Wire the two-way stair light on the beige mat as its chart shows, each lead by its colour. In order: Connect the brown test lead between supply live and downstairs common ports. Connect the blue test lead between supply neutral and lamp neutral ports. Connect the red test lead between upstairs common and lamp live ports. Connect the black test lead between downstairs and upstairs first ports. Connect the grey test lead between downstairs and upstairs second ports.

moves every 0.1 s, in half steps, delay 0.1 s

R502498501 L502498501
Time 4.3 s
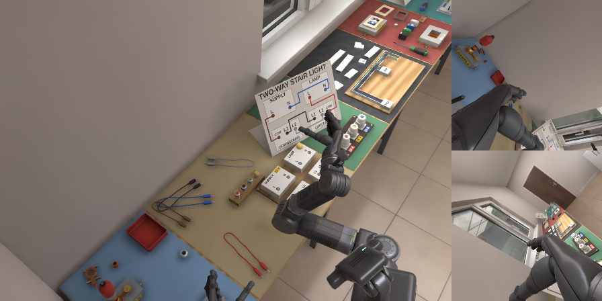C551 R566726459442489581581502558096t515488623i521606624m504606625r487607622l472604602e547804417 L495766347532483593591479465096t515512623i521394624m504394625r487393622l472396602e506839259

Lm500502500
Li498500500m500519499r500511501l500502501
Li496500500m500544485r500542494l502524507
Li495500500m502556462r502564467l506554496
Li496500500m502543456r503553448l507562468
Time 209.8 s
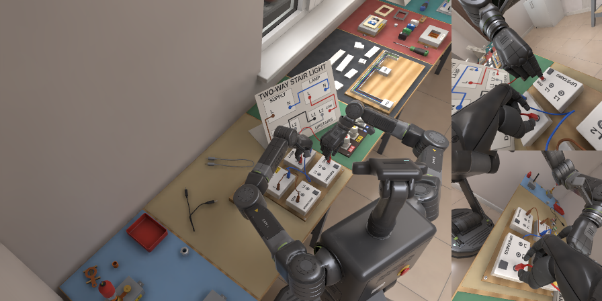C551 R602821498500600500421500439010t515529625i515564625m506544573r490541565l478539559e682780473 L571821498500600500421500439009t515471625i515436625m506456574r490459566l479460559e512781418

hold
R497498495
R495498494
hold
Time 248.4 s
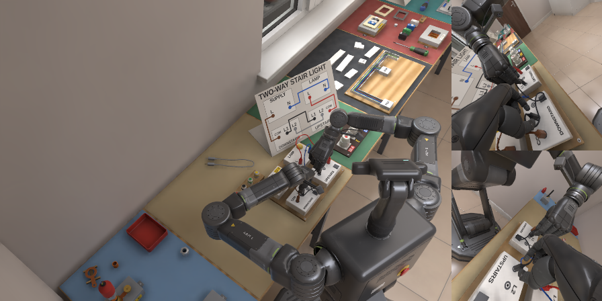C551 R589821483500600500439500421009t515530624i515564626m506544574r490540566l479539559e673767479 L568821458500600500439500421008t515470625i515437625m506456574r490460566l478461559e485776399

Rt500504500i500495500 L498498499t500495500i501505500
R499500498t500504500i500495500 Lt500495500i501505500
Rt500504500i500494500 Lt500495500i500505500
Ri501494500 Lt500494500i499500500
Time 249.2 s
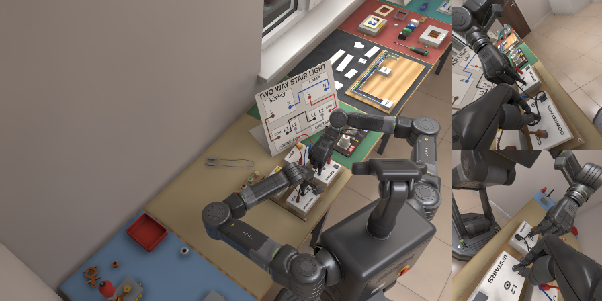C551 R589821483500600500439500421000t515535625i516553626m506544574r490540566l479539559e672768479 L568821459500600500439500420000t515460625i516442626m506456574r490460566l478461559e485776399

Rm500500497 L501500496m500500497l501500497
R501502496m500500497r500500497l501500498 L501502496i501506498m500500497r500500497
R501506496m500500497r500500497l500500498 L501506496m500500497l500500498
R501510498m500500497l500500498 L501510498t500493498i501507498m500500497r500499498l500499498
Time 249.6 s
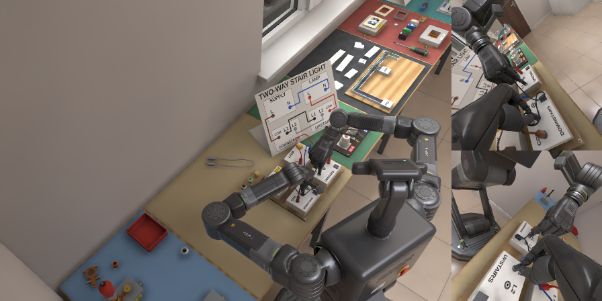C551 R589821483499600500439500421000t515537624i516554626m506544571r490540563l479539556e673768479 L568821458500600500439500420000t515461625i516444626m506456571r490460563l479461557e485776399

R501514498m500500497r500500497l500500498e500498500 L499516498t501492497i501508497m500500497r500499498
R501518498 L499520498t501491497i501509497m500500497r500499498l500499498
R498520499m500500497r500501498l500501498 L497524497r500499497
R498522499 L497528497m500500498l500499498
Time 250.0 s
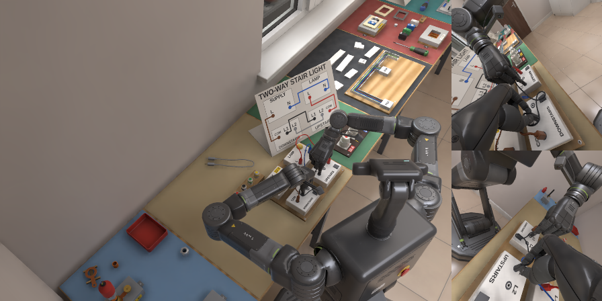C551 R589823483499600500439500421000t514537624i516554626m506544567r490540559l479539554e673767479 L569822459500600501439501421000t514461625i516445625m506456567r490459561l479459554e486776399

R500524500 L495532496
R500524500m500501499r499501499l500501499 L495534496498500501500r499499499
hold
hold
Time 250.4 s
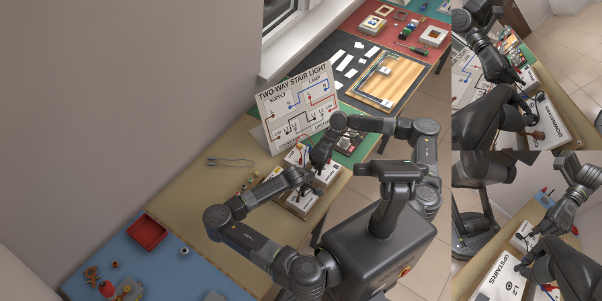C551 R589824483499600500439499421000t514536625i516553626m506544565r490541558l479540552e672768479 L569823458501600502439502421000t514461625i516446625m506456565r490458558l478459553e486778399

R501512502 L494514498
R501500502 L494502498e499490502
R499496502 L496496501
R500492500 L496494501
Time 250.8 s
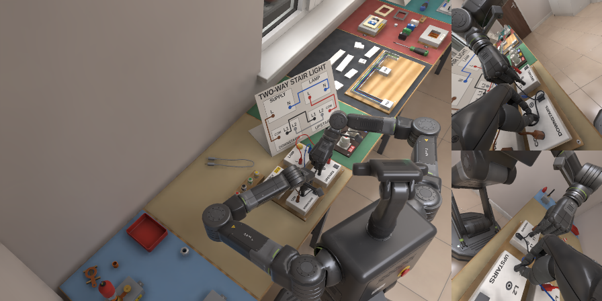C551 R589823483499600500439500420000t514537625i516553626m506545564r490541558l478541552e672768479 L569823458500600501439501421000t514461625i516445625m506456565r490458558l478458553e485777399

L496494499m500499499r500500499
hold
hold
Rr500501500
Rt502505498i501496498m500499502r500500501l501500502 Lt501495498i501504498m500500502r500500502l501501501
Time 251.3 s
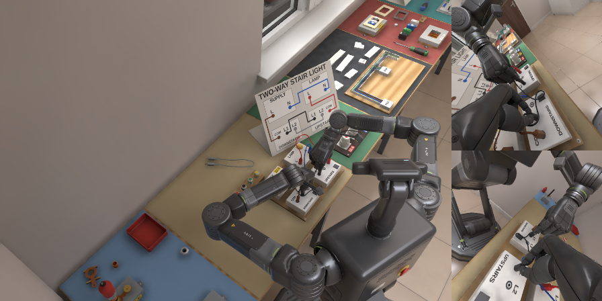C551 R589823483500600500439500420000t514537624i516554626m506545564r490541558l478541552e673768479 L568823458500600500439500421000t514461625i516445626m506455565r490458557l478458552e485776399

Rt501498499i500504499m500499507r500500502l501498503 Lt501503499i500496499m500501505r500501504l500500503
Rt501493500i499510499m500500506r500500505l500499504 Lt500509500i499491500m500501508r501503505l500501504
Rt501492500i499510499m500500506r500499504l500499503 Lt500510500i499491500m500501504r500501506l500501503
Ri498510500m500499504 Lt500509500m500500502r500501505l500500503
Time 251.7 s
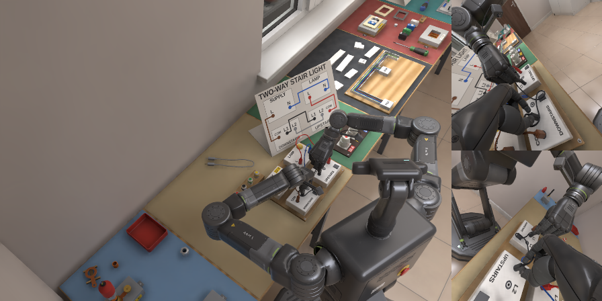C551 R589823483499600500439500421003t515533624i516559625m506544570r490541561l478540555e673767479 L568823458500600500439500421002t515466624i516440625m506456571r490460562l478459556e485776399

Rt500497500i499507500r500500502l500500502 Lt500505500m500500502r500499503l500500502
Rm500500502r500500502 Lt500501500r500500502
R501494496r500500502
R512472489r500500502l501500502 Lt500499500m500500501
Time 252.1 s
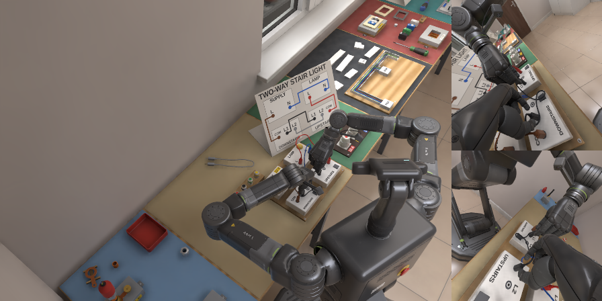C551 R589823483499600500439500421012t515529624i515567625m506543574r490541564l478540558e673767479 L568823458500600500439500421011t515472624i515435625m506456573r490460566l478460558e485776399

R524444484502502501500i500499500r500500502 L501494496l500501501
R529408492510512503500i500497500 L512476489
R529388507519526508500e556452473 L522452482l501501501
R517390526528540512500 L530416476
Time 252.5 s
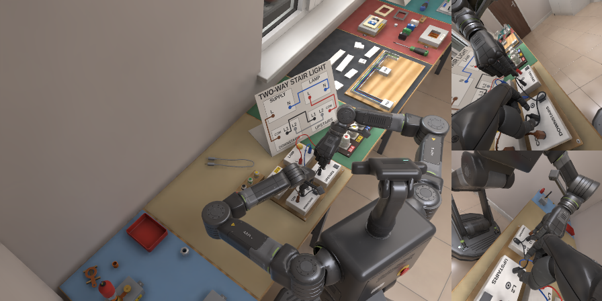C551 R593810482498600504436502424011t515529624i515566625m506544574r490541566l479540559e678764477 L569820458500600500439500420010t515471624i515435625m507456574r490460566l478460559e485775399

R505406541533550516500 L531390474
R492424550537556517500 L520372481
R486434554540558518500 L504368493
R482440555540558518500 L491366503e505418504
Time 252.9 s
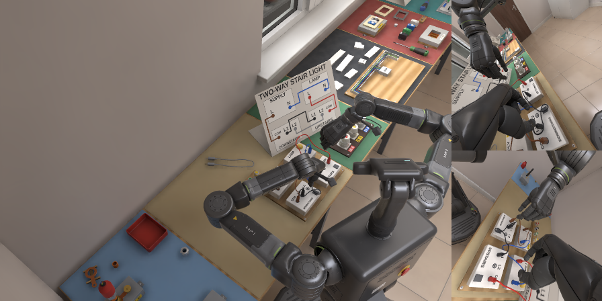C551 R594793491494596528413508451011t515529624i515565625m506544574r490541566l479540559e688757471 L574799454500600500439500421010t515471624i515435625m507456574r490460566l479461559e487765403

R480442559540558518500 L483366509
R477442562539556518500 L477366514
R476440566539554516500 L475370515
R477446562531544514500e473480513 L477392514
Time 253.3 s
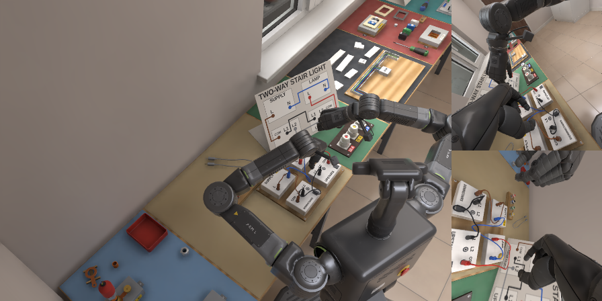C551 R590782505499585553401505489011t515529624i515565625m506544574r490541566l479540559e689754470 L571773456500600500439500421010t515471624i515435625m507456574r490460566l479461559e489750403

R480456553522532511500e475482513 L483422509
R488474532513518506500 L491456503
R495488511
hold
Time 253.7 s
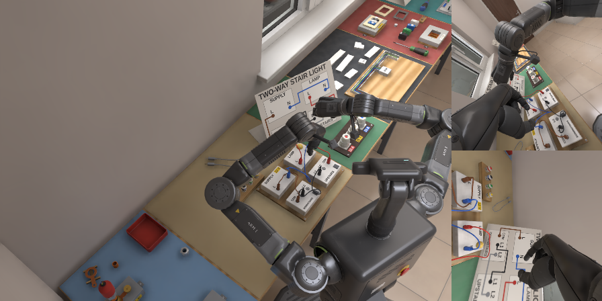C551 R588774514505577564400499509011t515529624i515565625m506544574r490541566l479540559e685751473 L568760458500600500439500421010t515471624i515435625m507456574r490460566l479461559e490742403

L499500498
hold
hold
hold
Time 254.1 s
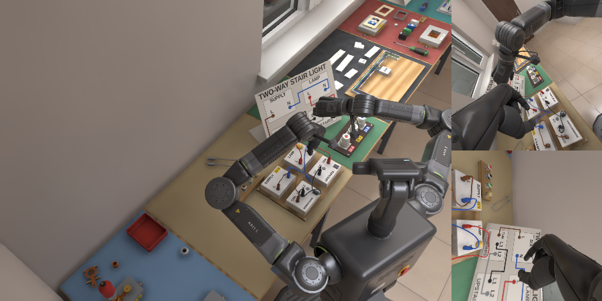C551 R588774514505577564400500509011t515529624i515565625m506544574r490541566l479540559e684751473 L568760458500600500439500421010t515471624i515435625m507456574r490460566l479461559e490742403

hold
R499498496
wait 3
R501504498e501512504 L499502498
R499516498e496538507 L499514498e501534511
R498532499498500499500e492568514 L498532499e503562524
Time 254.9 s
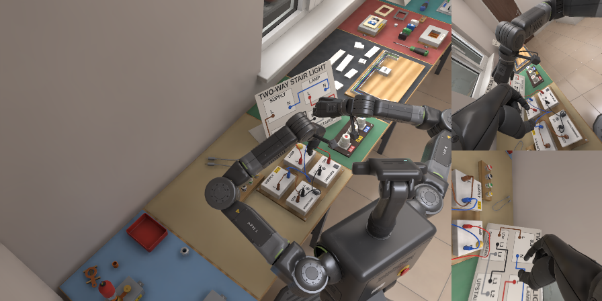C551 R588775514505577564400500509011t515529624i515565625m506544574r490541566l479540559e684752473 L568761458500600500439500421010t515471624i515435625m507456574r490460566l479461559e490742403

R498550499e489590517 L498550499498500499500e503584532
R498560501e489598517 L498558501e502588530
R498560499e492590514 L498560499e500584527
R499550498e492576512 L499550498e499570523
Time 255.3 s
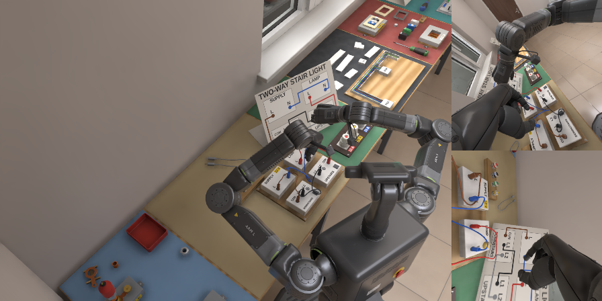C551 R587786515505577563400500508011t515529624i515565625m506544574r490541566l479540559e683767476 L568771459500600499439500421010t515471624i515435625m507456574r490460566l479461559e491756408

R500542494e492568512 L499544496e498562520
R499538496501500498500e492564512 L499538496e500554521
R499534498e492558514 L501534496e500550521
R499538498e492564514 L501538496e501554523
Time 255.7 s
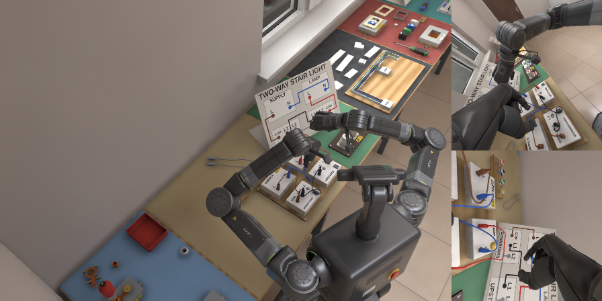C551 R588795514506577563400500508011t515529624i515565625m506544574r490541566l479540559e681781478 L568780459500600499439500421010t515471624i515435625m507456574r490460566l479461559e490769412

R501536496e492568514 L499538496e501556525
R501530496502500501500e487570517 L499532496e503552526
R502514494e484560518 L502516494502500501500e505538525
R500502494e486538512 L502502492e506520516
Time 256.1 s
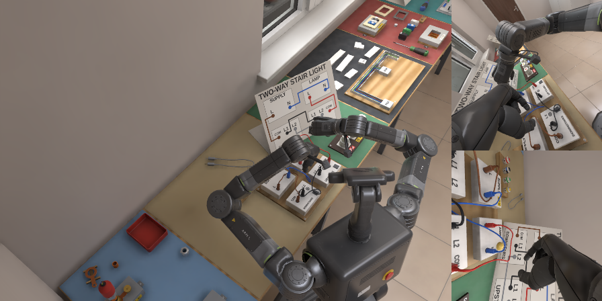C551 R588802514505577564400500508011t515529624i515565625m506544574r490541566l479540559e679794481 L568787459500600499439500420010t515471624i515435625m507456574r490460566l479461559e490780416

Re492516506
R499494496
R499500496500500500500
hold
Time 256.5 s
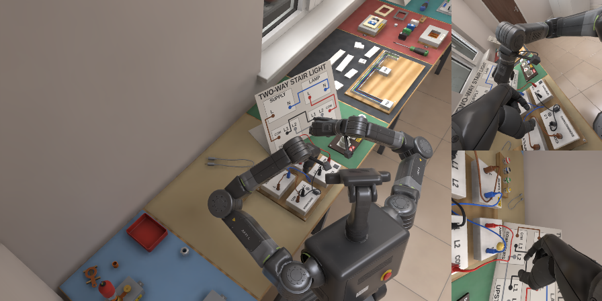C551 R588801514505577564400500508011t515529624i515565625m506544574r490541566l479540559e677798483 L568787458500600500439500421010t515471624i515435625m507456574r490460566l479461559e491782418

hold
Re509484497
Re517468492
Re522456490
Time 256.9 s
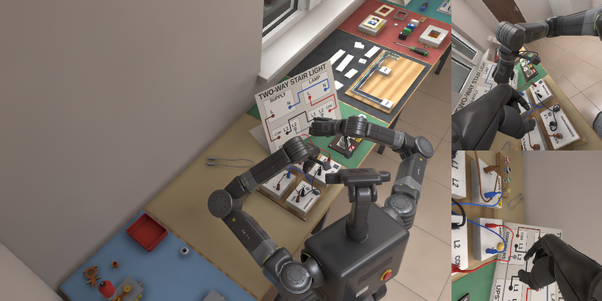C551 R588802514505577564400500508011t515529624i515565625m506544574r490541566l479540559e678798483 L568787458500600500439500421010t515471624i515435625m507456574r490460566l479461559e491782418

Re522454488
Re518458489
Re516458488
Re514464489
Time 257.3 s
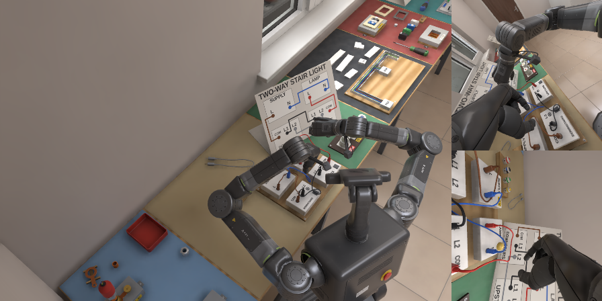C551 R588802514505577564400500508011t515529624i515565625m506544574r490541566l479540559e682789480 L568787458500600500439500421010t515471624i515435625m507456574r490460566l479461559e491782418

Re512464489
Re510460488
Re510460488
Re508464488 Le498502499
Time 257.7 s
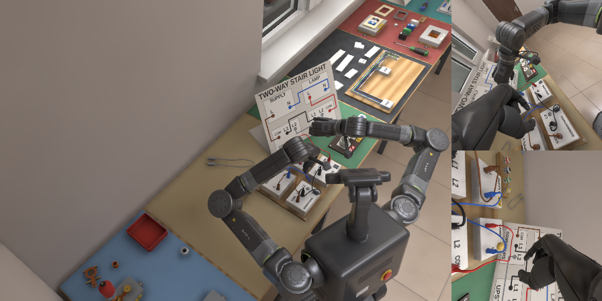C551 R588802514505577564400500508011t515529624i515565625m506544574r490541566l479540559e684782478 L568787458500600500439500421010t515471624i515435625m507456574r490460566l479461559e491782418

Re506466487
Re505470489
hold
hold
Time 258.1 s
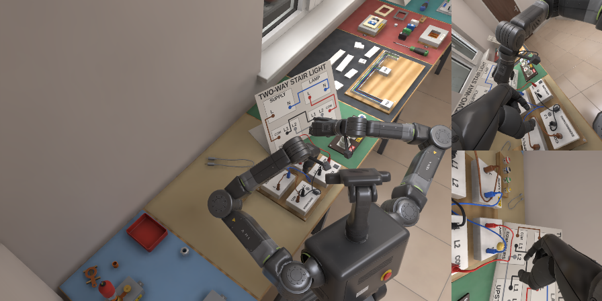C551 R588802514505577564400500509011t515529624i515565625m506544574r490541566l479540559e686775476 L568787458500600500439500421010t515471624i515435625m507456574r490460566l479461559e491782418

hold
hold
hold
R473492498496504505500 L476494491505502504500
R444486498491512510500 L451488483510506509500
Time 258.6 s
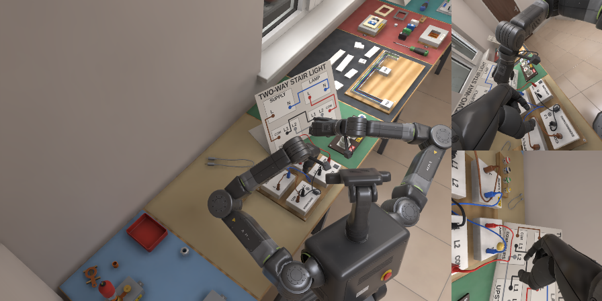C551 R588802514505577564400500509011t515529624i515565625m506544574r490541566l479540559e686774476 L568787458500600500439500421010t515471624i515435625m507456574r490460566l479461559e491782418

R405482497484522518500 L416480473518510516500
R384482499478532525500e393460543 L396476465524514524500
R377488499474538532500e386468539 L386474462529518529500
R383492501471540533500e388478532 L389476461532520532500
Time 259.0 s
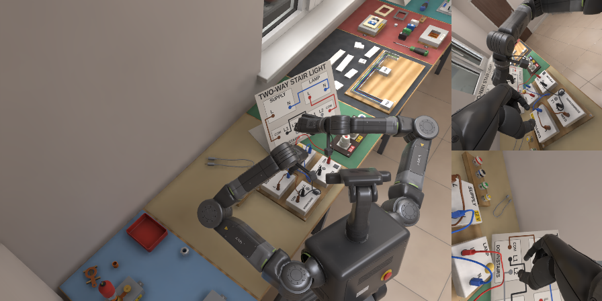C551 R569799514504585553404489525011t515529624i515565625m506544574r490541566l479540559e672769483 L551783454488598514434502425010t515471624i515435625m507456574r490460566l479461559e482782410

R389500501471542535500e394492527 L392478464534520533500
R395502502470542537500e398500522 L392476464534518533500
R398506501470544539500e405506518 L388476463532518532500
R402510500470544537500 L388478463531518530500
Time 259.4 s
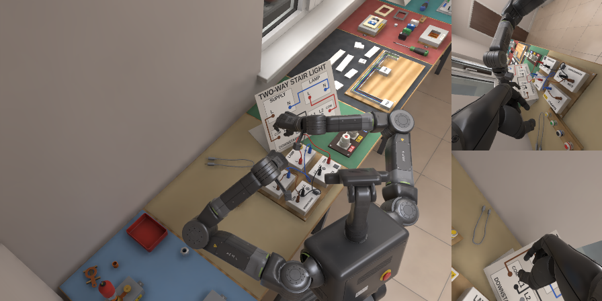C551 R548800514496594535419476554011t515529624i515565625m506544574r490541566l479540559e651766488 L529779448471588537424503435010t515471624i515435625m507456574r490460566l479461559e471784395

R404514501470544537500 L403482469522514523500
R406516501470542537500 L427484478514508515500
R408524502470544539500 L462488489506504508500
R410530502470544537500 L487494496
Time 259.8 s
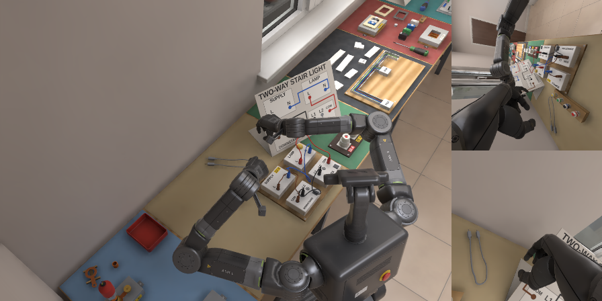C551 R528803514480596519445474580011t515529624i515565625m506544574r490541566l479540559e633769490 L511775443464577552418501442010t515471624i515435625m507456574r490460566l479461559e463790378

R408534502470544537500e407536489
R408540502470542537500e409536483
R404546499470542537500
R404558499471540535500
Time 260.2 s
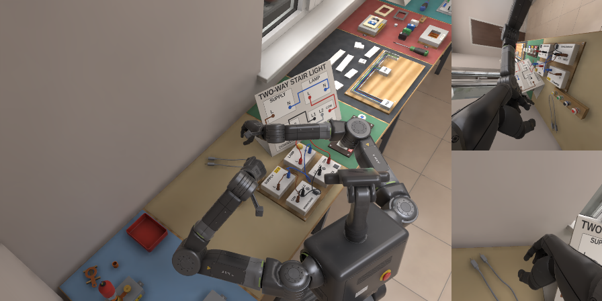C551 R509810514461592508477482596011t515529624i515565625m506544574r490541566l479540559e615776488 L510775443463577552418500442010t515471624i515435625m507456574r490460566l479461559e463790376

R404570501474538532500
R408580502477534529500
R427576501484524520500
R448562501492512512500e440536461
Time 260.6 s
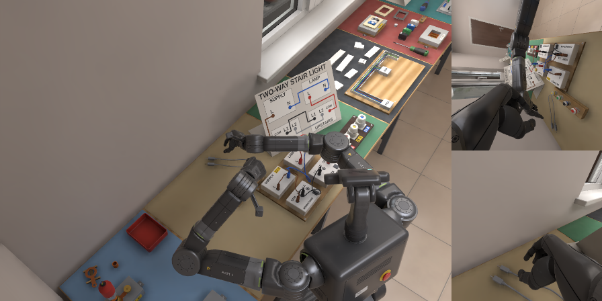C551 R489824514445583503503498600011t515529624i515565625m506544574r490541566l479540559e597787481 L510775443463577552418500442010t515471624i515435625m507456574r490460566l479461559e463790376

R475534501e467516478
hold
hold
hold
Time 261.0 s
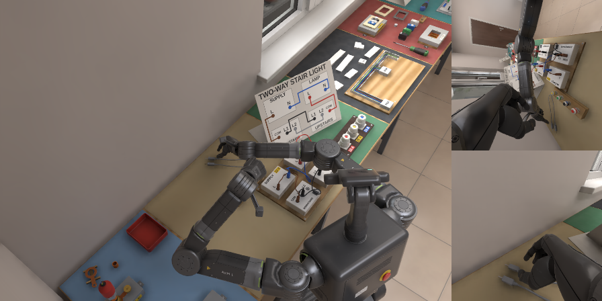C551 R484831514442582504506500600011t515529624i515565625m506544574r490541566l479540559e589792476 L510775443463577552418500442010t515471624i515435625m507456574r490460566l479461559e463790376

hold
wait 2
R506496502 L506496500
L508496500
hold
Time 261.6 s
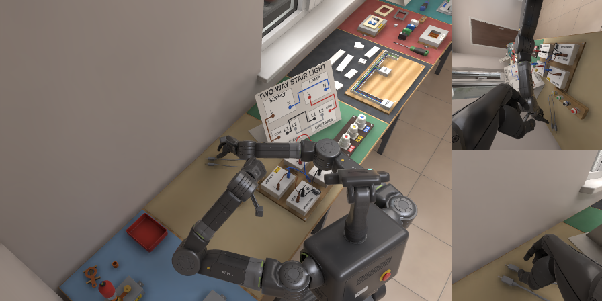C551 R484831514442582504506500600011t515529624i515565625m506544574r490541566l479540559e589792477 L510775443463577552418500442010t515471624i515435625m507456574r490460566l479461559e463790376

hold
R502496499
hold
R500500500500502500500
R489516501
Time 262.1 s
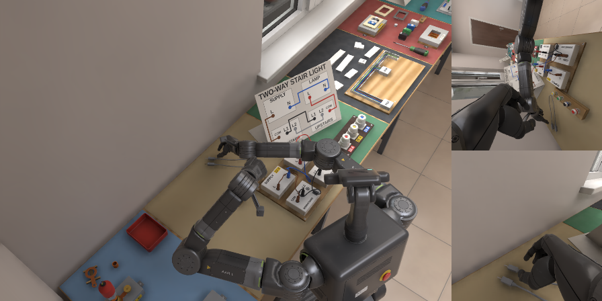C551 R484831515442582504506500600011t515529624i515565625m506544574r490541566l479540559e590792477 L511775443463577552418500442010t515471624i515435625m507456574r490460566l479461559e463790377

R479532500499504498500
R471540500
R473538500501502498500
R479530500
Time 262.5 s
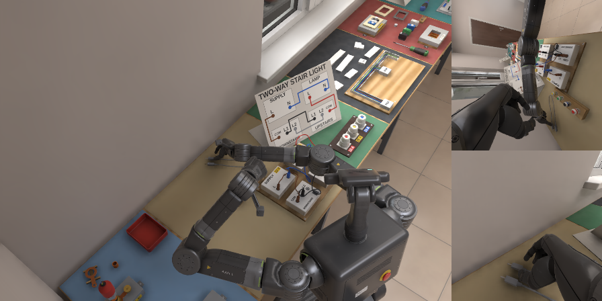C551 R479837515444582504508500600011t515529624i515565625m506544574r490541566l479540559e584795472 L511775443463577552418500442010t515471624i515435625m507456574r490460566l479461559e463790377

R487520500
R494512500
R498506499
hold
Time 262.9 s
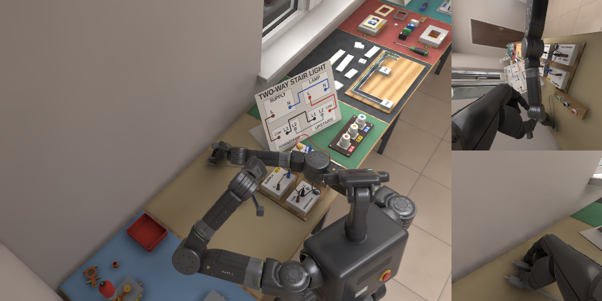C551 R476841515444583505508500600011t515529624i515565625m506544574r490541566l479540559e579798467 L511775444463577552418500442010t515471624i515435625m507456574r490460566l479461559e463790377

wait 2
Rt500502500i500498500 Lt500504500i500497500
Rt500503500i500497500
hold
R502500501t499504500i500497500
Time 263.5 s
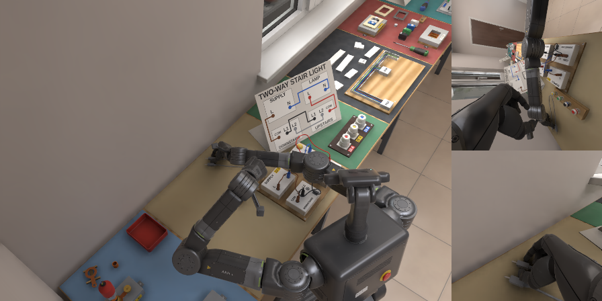C551 R476841515444582505508500600008t516530624i515564625m506544574r490541566l479540559e578798466 L511775443463577552418500442013t515473624i516433625m507456574r490460566l479461559e463790377

Ri500497500
Rt499504500i500497500
Rt499504500i500496500
Rt499504500i500496500
